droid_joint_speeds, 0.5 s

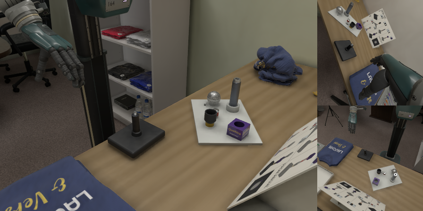R joints 23 134 -59 130 -41 9 124, 321 -425 249, 8 -21 -98, 91 42 -2, 96, tips 15 -12 123, 21 106 124, 4 106 125, -13 107 122, -28 104 102. Torso joints 757. Camera 884 -742 519, -53 68 -51, 80 60 -1

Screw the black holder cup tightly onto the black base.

[0.21, -0.29, -0.09, -0.11, -0.38, 0.19, -0.86, 0.00, 0.000, 0.000, 0.000, 0.000, 0.000, 0.000, 0.000, 0.000, 0.000, 0.000, 0.000, 0.000, 0.000, 0.000, 0.000, 0.000]
